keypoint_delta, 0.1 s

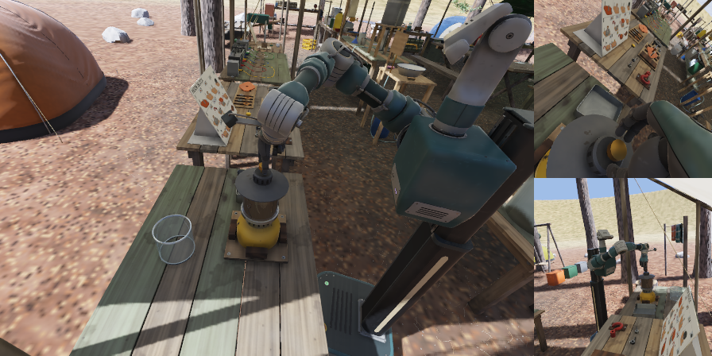R 23 382 545, 1 100 0, -4 0 100, 37, tips 15 21 124, 24 73 125, 6 73 126, -10 41 64, -21 38 58. Camera 1441, 5 62 78, 100 -8 0

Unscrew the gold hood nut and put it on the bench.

R502501500471501502528500499t500499500i500500500m500500500r500500501l500501501
